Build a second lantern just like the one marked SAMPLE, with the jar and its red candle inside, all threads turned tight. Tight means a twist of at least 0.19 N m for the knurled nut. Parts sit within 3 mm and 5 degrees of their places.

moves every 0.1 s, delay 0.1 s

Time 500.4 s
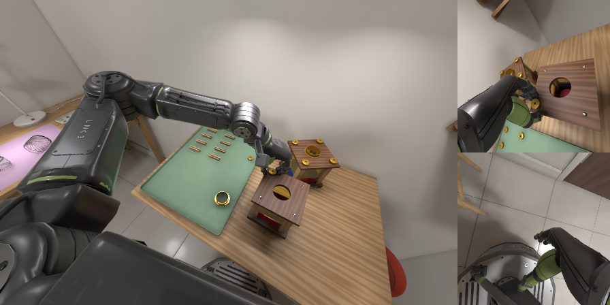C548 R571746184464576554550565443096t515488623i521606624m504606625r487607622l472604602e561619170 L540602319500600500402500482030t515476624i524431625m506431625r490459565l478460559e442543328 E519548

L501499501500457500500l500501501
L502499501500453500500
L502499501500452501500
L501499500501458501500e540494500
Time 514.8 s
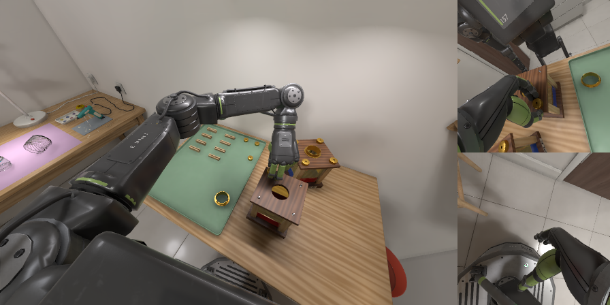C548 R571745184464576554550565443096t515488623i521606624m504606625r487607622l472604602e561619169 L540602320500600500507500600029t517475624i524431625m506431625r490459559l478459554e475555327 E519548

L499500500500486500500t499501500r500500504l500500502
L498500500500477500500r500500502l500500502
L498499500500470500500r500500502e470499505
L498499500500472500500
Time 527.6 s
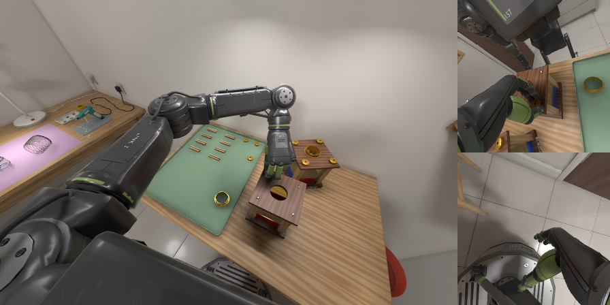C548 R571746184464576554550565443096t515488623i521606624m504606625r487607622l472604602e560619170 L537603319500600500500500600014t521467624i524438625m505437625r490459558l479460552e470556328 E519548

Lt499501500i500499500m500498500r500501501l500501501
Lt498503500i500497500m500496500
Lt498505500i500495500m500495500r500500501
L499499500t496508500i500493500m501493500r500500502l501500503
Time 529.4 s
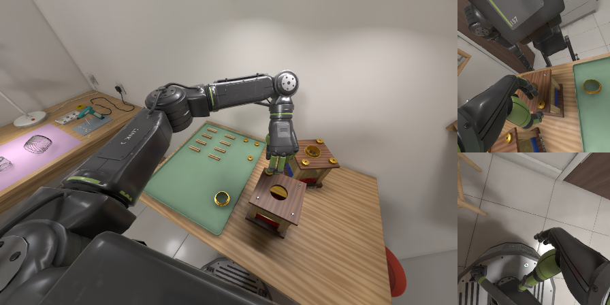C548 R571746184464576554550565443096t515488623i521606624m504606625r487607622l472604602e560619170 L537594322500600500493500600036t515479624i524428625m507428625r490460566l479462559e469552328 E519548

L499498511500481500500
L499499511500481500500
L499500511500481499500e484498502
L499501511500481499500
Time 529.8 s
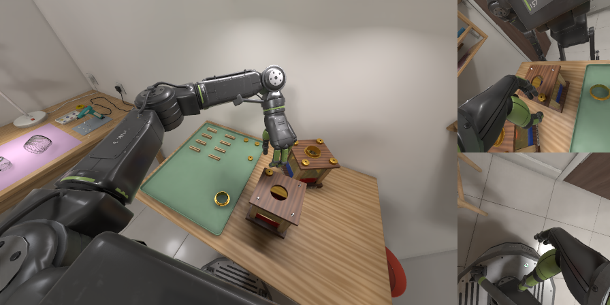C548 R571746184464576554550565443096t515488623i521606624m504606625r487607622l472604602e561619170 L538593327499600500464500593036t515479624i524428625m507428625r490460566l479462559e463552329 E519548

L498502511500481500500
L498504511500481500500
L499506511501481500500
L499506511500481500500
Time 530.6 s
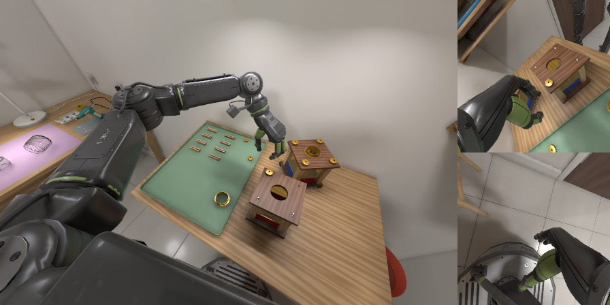C548 R571746184464576554550565443096t515488623i521606624m504606625r487607622l472604602e561619170 L537598337499600500419500558036t515479624i524428625m507428625r490460566l479462559e450552329 E519548

L497509511500481500500
L498510511500481500500
L498511511501481500500e489497499
L498511512501481500500e490495498
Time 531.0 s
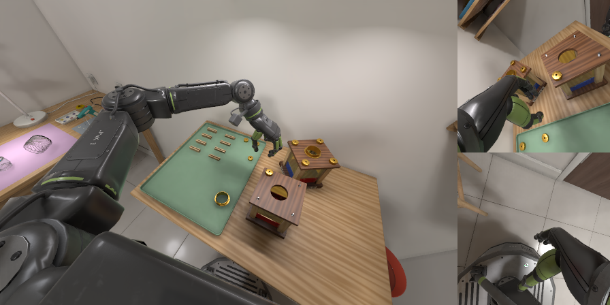C548 R571746184464576554550565443096t515488623i521606624m504606625r487607622l472604602e561619170 L537603342500600499405500533036t515479624i524428625m507428625r490460566l479462559e444553329 E519548

L497511512500481499500e491496499
L497512511500481500500
L497511511501481500500
L497511511501481500500
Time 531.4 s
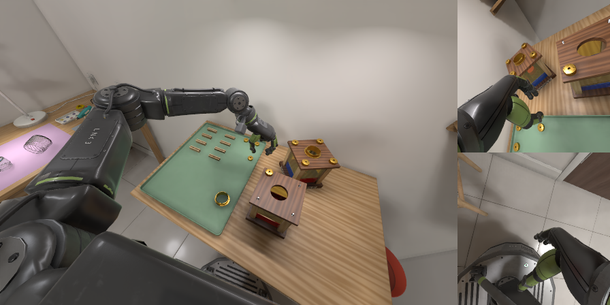C548 R571746184464576554551565443096t515488623i521606624m504606625r487607622l472604602e561619170 L536608347500600499400500504036t515479624i524428625m507428625r490460566l479462559e441551328 E519548

L497512512500481500500
L497512512500481500500
L497512511500481500500
L497512511500481500500
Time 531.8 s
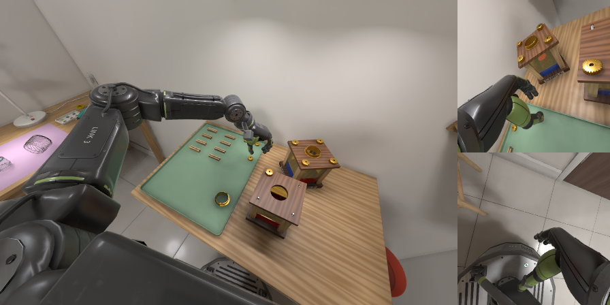C548 R571746184464576554550565443096t515488623i521606624m504606625r487607622l472604602e561619170 L534614352500600500403500475036t515479624i524428625m507428625r490460566l479462559e440550328 E519548

L497514511500481500500e505497500
L497514511501481500500
L496514511501481500500
L496514512500481500500
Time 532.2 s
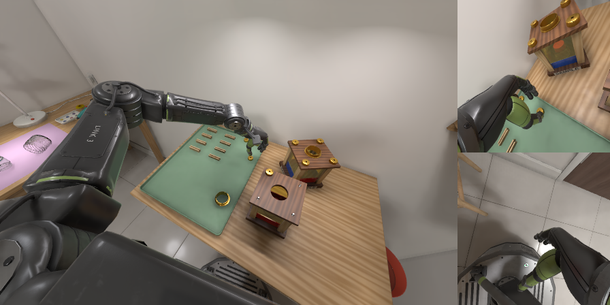C548 R571745184464576554550565443096t515488623i521606624m504606625r487607622l472604602e561619169 L533619357500600500414500449036t515479624i524428625m507428625r490460566l479462559e442549328 E519548

L496515512500480500500
L496514512500481500500
L497513510500484500500
L497510508500487500500
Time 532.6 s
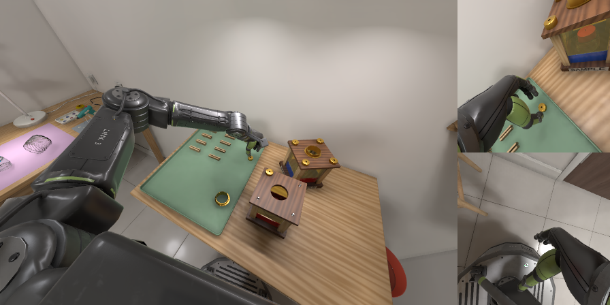C548 R571745184464576554550565443096t515488623i521606624m504606625r487607622l472604602e561619169 L532626362500600500432500426036t515479624i524428625m507428625r490460566l479462559e444553329 E519548

L498505504500492500500
hold
hold
hold
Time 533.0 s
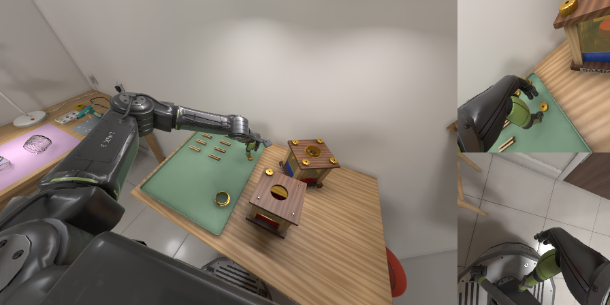C548 R571745184464576554550565443096t515488623i521606624m504606625r487607622l472604602e561619169 L531629365500600500442500418036t515479624i524428625m507428625r490460566l479462559e446556329 E519548

hold
hold
L500499499
hold
L500499499
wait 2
L500504500
L500508501
L500513501e504504500
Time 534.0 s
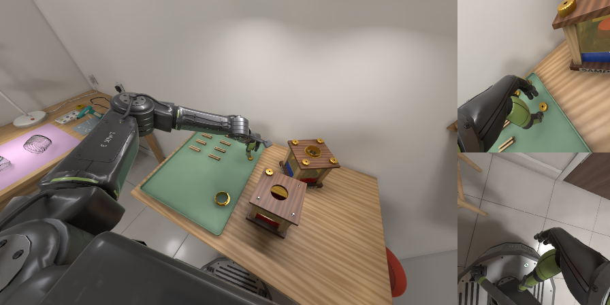C548 R571745184464576554550565443096t515488623i521606624m504606625r487607622l472604602e561619169 L531629364500600500442500418036t515479624i524428625m507428625r490460566l479462559e446556329 E519548

L500515501
L500515501
L500513500
L500509499
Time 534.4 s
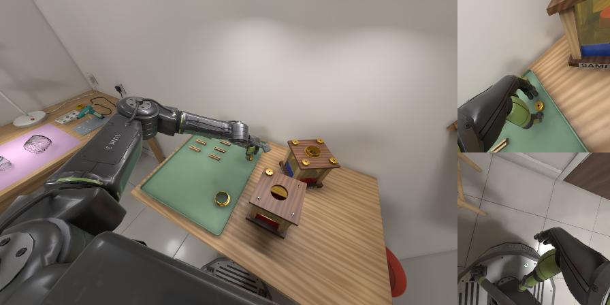C548 R571745184464576554550565443096t515488623i521606624m504606625r487607622l472604602e561619169 L531636365500600500442500418036t515479624i524428625m507428625r490460566l479462559e447559329 E519548

L500505500
L499504500
L499503500
hold
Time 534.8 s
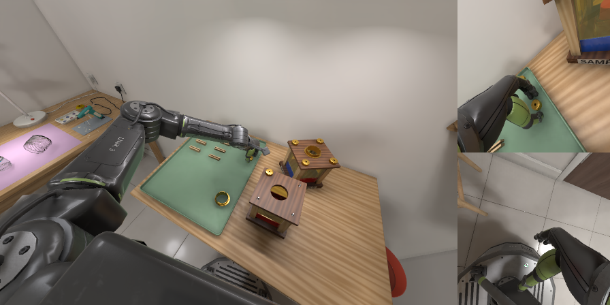C548 R571746184464576554550565443096t515488623i521606624m504606625r487607622l472604602e561619169 L531639365500600500442500418036t515479624i524428625m507428625r490460566l479462559e448561329 E519548

Lm500500501
Li500500501
Lt500500501
hold
L499500499m499499500
L499499499t500494500i500506500m500505500
L499499500
Lt500494500i500507500m500505500
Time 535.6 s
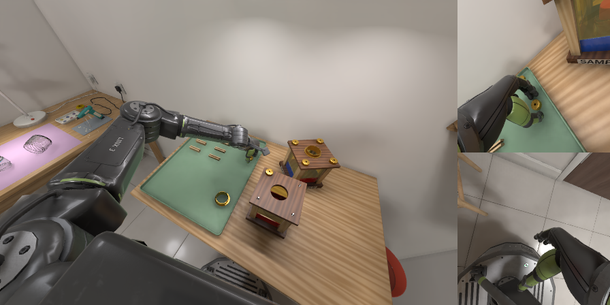C548 R571746184464576554550565443096t515488623i521606624m504606625r487607622l472604602e561619169 L531639365500600500442500418034t515478625i524429626m506428625r490460566l479462559e448561329 E519548

Lt500494500i500507500m500505500
Lt500495500i500507500m500505500
Lt500495500i500507500m500505500
Lt500495499i499504499m500502499
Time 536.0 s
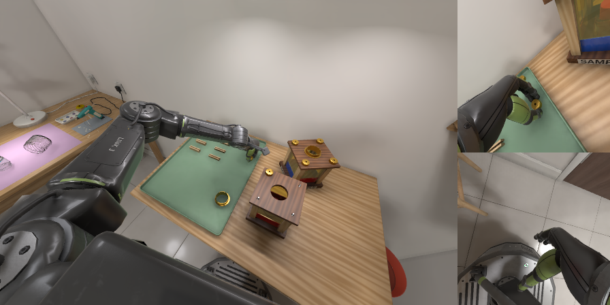C548 R571745184464576554550565443096t515488623i521606624m504606625r487607622l472604602e561619169 L531639365500600500442500418020t515471625i524437626m506435626r490460566l479462559e448561329 E519548

Lt501486495i499506497m500505497r500500498l500499499
Lt502478492i498510496m499508496r500500497l501500497
Lt503477492i498511496m499509496l501499497
Li498512496m499510496r500500497
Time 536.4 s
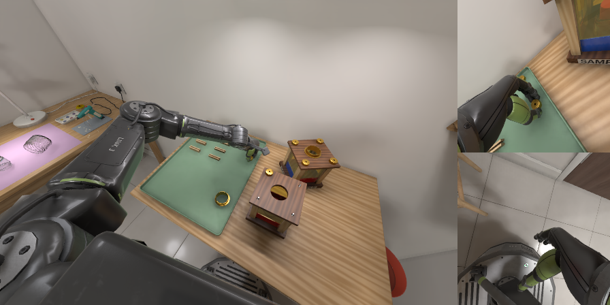C548 R571745184464576554550565443096t515488623i521606624m504606625r487607622l472604602e561619169 L531639365500600500442500418017t515469624i524438626m506436625r490460564l479461558e448561329 E519548

Lr500500497l501499498
Ll500500498
Lr500500497l500500498
hold
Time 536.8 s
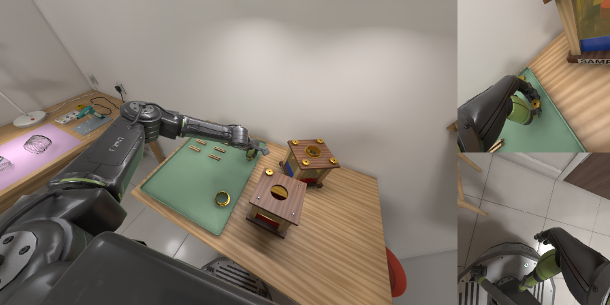C548 R571745184464576554550565443096t515488623i521606624m504606625r487607622l472604602e561619169 L531639365500600500442500418017t515469624i524438626m506437625r491460560l479460554e448561329 E519548

L500498500r500499497l500499498
L501492499
L502484496
L507472485r499499498l500499498
L513461473e503477501
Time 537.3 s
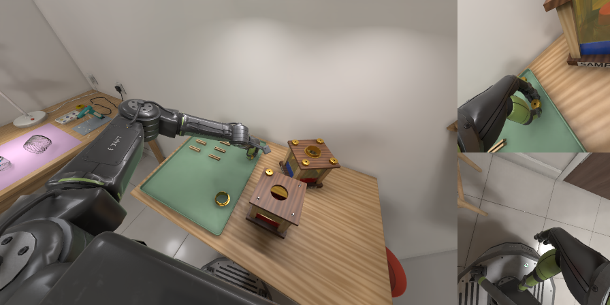C548 R571745184464576554550565443096t515488623i521606624m504606625r487607622l472604602e561619169 L532636364500600500442500418017t515469624i524438626m506437625r491459558l479459552e447560329 E519548

L516456468e507473501
L516458468i497512496r500498499
L516458467
L515459466
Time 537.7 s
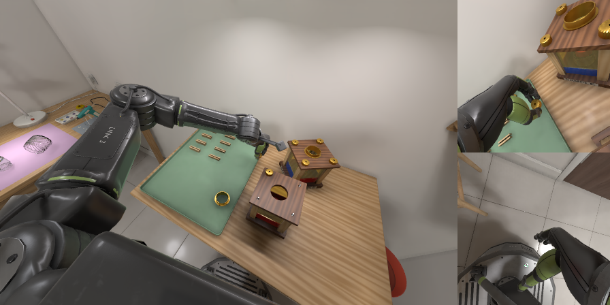C548 R571746184464576554550565443096t515488623i521606624m504606625r487607622l472604602e561619170 L538618352501600500442500418017t515469624i524438626m506437625r490458556l478459551e449550329 E519548

L514460464e513475498
L512461462e516473496
L512462460
L511467459
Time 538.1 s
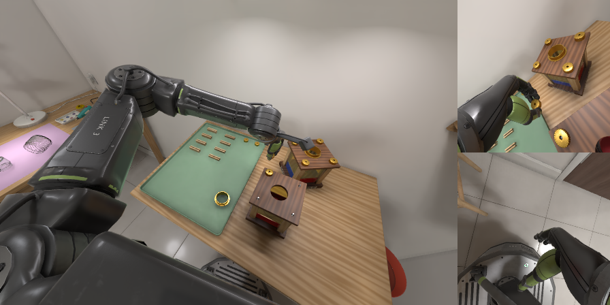C548 R571746184464576554550565443096t515488623i521606624m504606625r487607622l472604602e561619169 L544601336501600500442500418017t515469624i523438626m506437625r490457556l478459551e455539328 E519548

L510477454
L508488450e527485493
L505498447e528488493
L503504447
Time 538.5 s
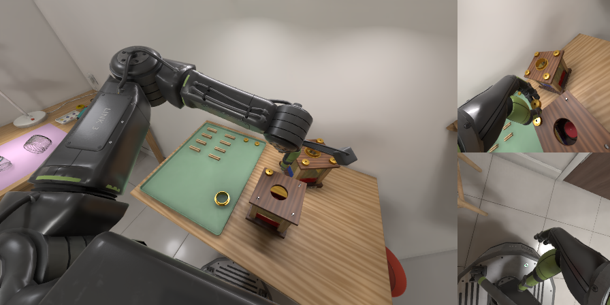C548 R571746184464576554550565443096t515488623i521606624m504606625r487607622l472604602e561619169 L549591315501600500442500418017t515469624i523438626m506437625r490457556l478459551e464531326 E519548

L500509447
L497511450
L496513461
L496512475
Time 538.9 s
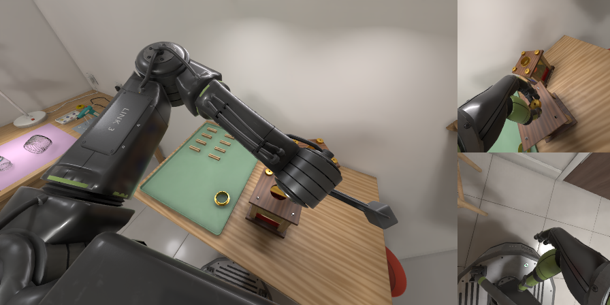C548 R571746184464576554550565443096t515488623i521606624m504606625r487607622l472604602e561619170 L549594292501600500442500418017t515469624i523438626m506437625r490457556l478459551e478530322 E519548

L497507489
L499502497
hold
hold
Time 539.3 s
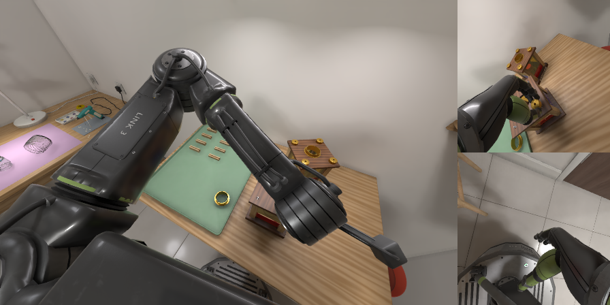C548 R571746184464576554550565443096t515488623i521606624m504606625r487607622l472604602e561619170 L548598285501600500442500418017t515469624i523438626m506437625r490457556l478459551e484532321 E519548

hold
L499499500
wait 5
L499500502
Le500496499
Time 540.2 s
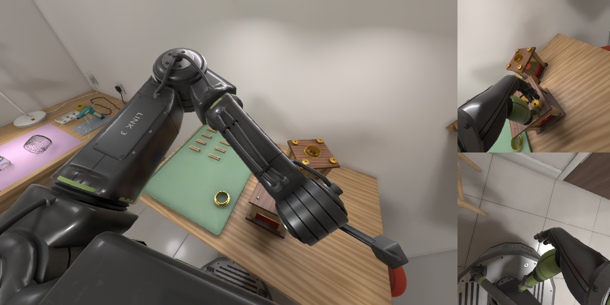C548 R571746184464576554550565443096t515488623i521606624m504606625r487607622l472604602e561619170 L548598285500600500442500418017t515469624i523438626m506437625r490457556l478459551e484532321 E519548

hold
hold
hold
L499501500
L500503500
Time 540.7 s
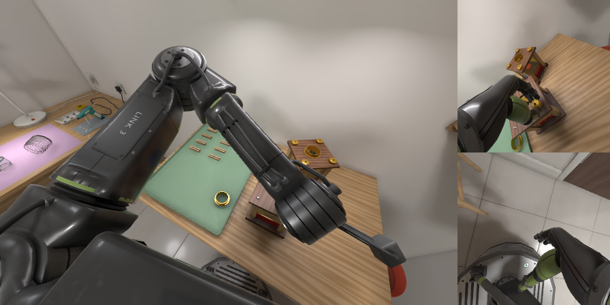C548 R571746184464576554550565443096t515488623i521606624m504606625r487607622l472604602e560619170 L548598286500600500442500418017t515469624i523438626m506437625r490457556l478459551e483531321 E519548

L500504500
L501504500
L501503501
L500502501
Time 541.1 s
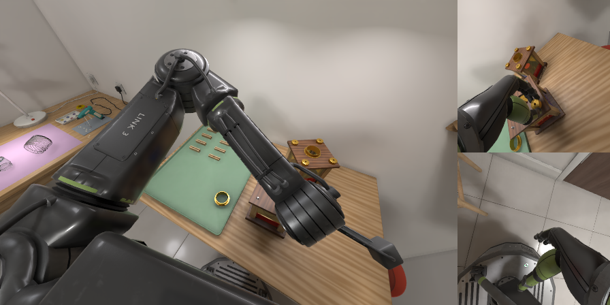C548 R571746184464576554550565443096t515488623i521606624m504606625r487607622l472604602e560619170 L549600285500600500442500418017t515469624i523438626m506437625r490457556l478459551e484532321 E519548

L499501502
L497500501
hold
L499499499t502479493i498513496
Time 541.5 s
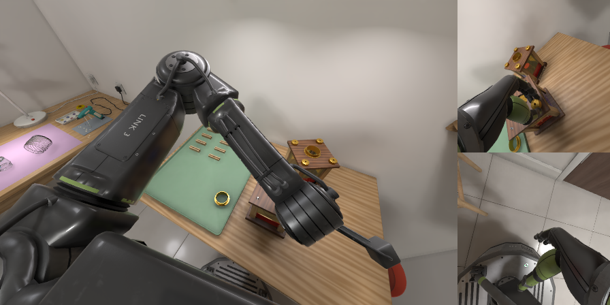C548 R571746184464576554550565443096t515488623i521606624m504606625r487607622l472604602e560619170 L549601285500600500442500418017t515469624i523438626m506437625r490457556l478459551e484533321 E519548

hold
L500500499
L500500500
L501500501
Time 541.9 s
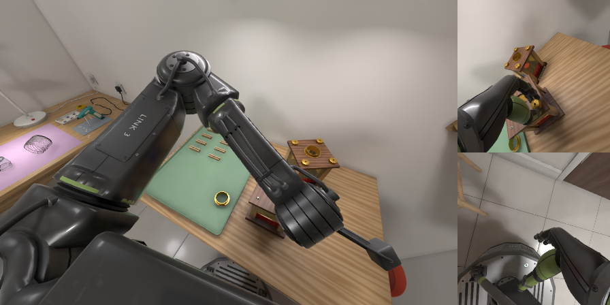C548 R571746184464576554550565443096t515488623i521606624m504606625r487607622l472604602e560619170 L549601285500600500442500418017t515469624i523439626m506437625r490457556l478459551e485533321 E519548

L500500502
L499500502
L497500502
hold
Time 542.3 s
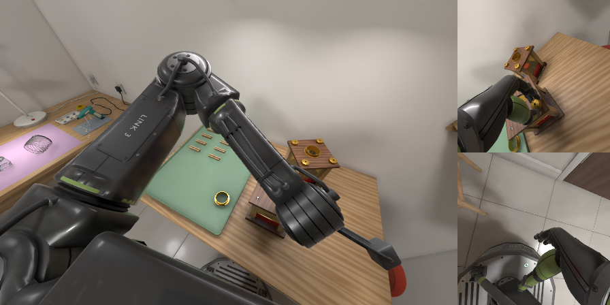C548 R571746184464576554550565443096t515488623i521606624m504606625r487607622l472604602e560619170 L549601285500600500442500418017t515469624i523439626m506437625r490457556l478459551e485533321 E519548

L497500500
L498500499
hold
L501500500
